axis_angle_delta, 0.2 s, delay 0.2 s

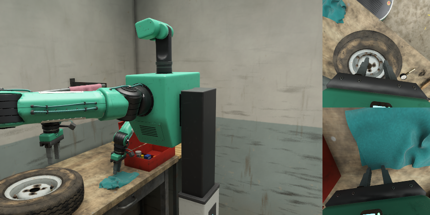R 455 -82 20, 20 4 -98, -21 98 0, 30. L 410 349 255, 1 0 -100, -43 90 -1, 44. Base. Camera -547 971 656, 53 -83 -17, -84 -54 -2

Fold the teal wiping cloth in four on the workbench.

right position: 0.0 0.0 -0.7; rotation: -0.44 -0.75 0.49 0.2
left position: 0.0 0.0 0.0
base: 0.0 0.0 0.0
